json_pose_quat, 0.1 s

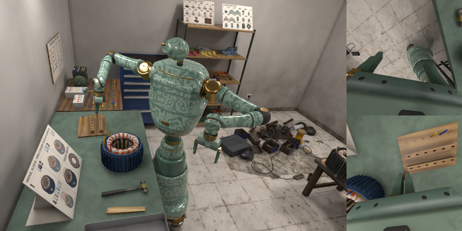R 310 -453 1001, 12 -10 -99, -65 -76 0, 6. L 338 358 1040, 0 0 -100, 0 -100 0, 110. Base. Camera 1245 585 1772, -78 -38 -49, -49 86 11
{"right": {"position": [0.310, -0.453, 1.001], "rotation": [0.025, 0.935, -0.347, 0.071], "gripper": 0.006}, "left": {"position": [0.338, 0.358, 1.040], "rotation": [0.002, 1.000, 0.001, -0.002], "gripper": 0.110}, "base": [0.000, 0.000, 0.000]}

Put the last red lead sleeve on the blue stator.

{"right": {"position": [0.328, -0.397, 1.017], "rotation": [0.022, 0.942, -0.327, 0.067], "gripper": 0.000}}
